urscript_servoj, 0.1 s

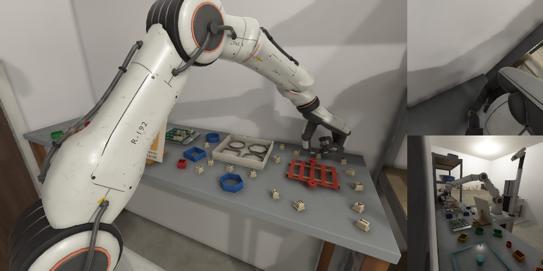R joints 20 34 79 -49 52 50, 726 -318 832, -1 0 -100, 47 -88 0, 0, tips 24 51 155, 26 80 158, 9 61 105, -14 57 93, -30 56 85. Torso joints 355. Base. Camera -25 -268 1189, 81 44 -39, 47 -88 -2
servoj([0.3439, 0.5877, 1.3820, -0.8594, 0.9005, 0.8696])
rq_move(255)
set_thumb([0.024, 0.051, 0.155])
set_index([0.026, 0.080, 0.158])
set_middle([0.009, 0.061, 0.105])
set_ring([-0.014, 0.057, 0.093])
set_little([-0.030, 0.056, 0.085])
set_torso([0.355])
set_base([0.000, 0.000, 0.0000])

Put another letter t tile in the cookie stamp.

servoj([0.3438, 0.5773, 1.3702, -0.8528, 0.9223, 0.8452])
rq_move(254)
set_thumb([0.025, 0.057, 0.151])
set_index([0.027, 0.074, 0.154])
set_middle([0.009, 0.061, 0.100])
set_ring([-0.014, 0.057, 0.089])
set_little([-0.030, 0.056, 0.081])
set_base([0.000, 0.000, 0.0001])
